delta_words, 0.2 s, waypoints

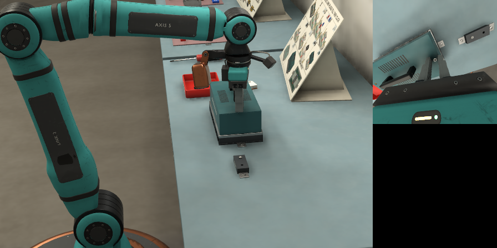R 109 672 1497, 0 100 0, -15 0 -99, 17. Base. Camera 782, -2 43 90, 100 5 0

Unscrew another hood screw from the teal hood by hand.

R right 0 cw 1 open 5
